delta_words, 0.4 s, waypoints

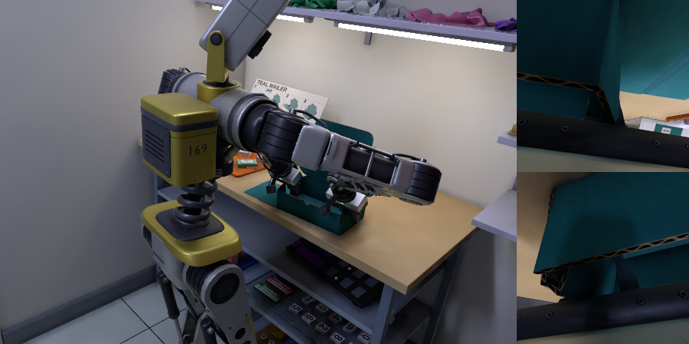R 335 629 1155, 36 82 45, -76 -3 65, 31. L 172 632 1309, 44 79 43, -71 0 71, 2. Base. Camera 660, 3 40 92, 100 -8 0

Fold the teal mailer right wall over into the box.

R right 4 down 12 near 6 tipnear 3 cw 1 close 9 L right 1 down 1 away 1 tipaway 0 close 2
